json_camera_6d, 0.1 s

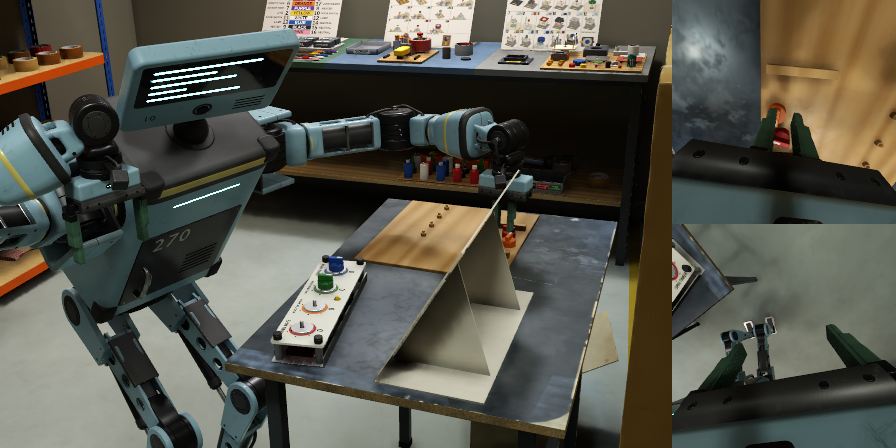R -366 33 1332, 3 93 37, -67 29 -68, 109. L 383 3 1867, 3 93 38, -84 -18 51, 21. Base. Camera 776, -4 -93 -37
{"right": {"position": [-0.366, 0.033, 1.332], "rotation": [0.738, 0.227, -0.635, -0.674, 0.292, -0.679], "gripper": 0.109}, "left": {"position": [0.383, 0.003, 1.867], "rotation": [-0.539, 0.331, -0.775, -0.842, -0.179, 0.509], "gripper": 0.021}, "base": [0.000, 0.000, 0.000]}

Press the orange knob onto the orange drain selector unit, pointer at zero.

{"right": {"position": [-0.366, 0.033, 1.332], "rotation": [0.738, 0.228, -0.635, -0.674, 0.292, -0.679], "gripper": 0.109}, "left": {"position": [0.399, 0.004, 1.877], "rotation": [-0.501, 0.345, -0.794, -0.864, -0.160, 0.477], "gripper": 0.021}, "base": [0.000, 0.000, 0.000]}
